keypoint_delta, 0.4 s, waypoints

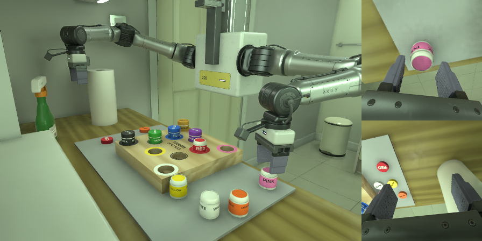R -422 128 992, 0 100 0, -59 0 81, 94. L 238 288 565, 0 100 0, -19 0 98, 54. Base. Camera 366, 0 29 96, 100 -1 0

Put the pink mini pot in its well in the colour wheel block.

R500500500 L499536501 B500500500
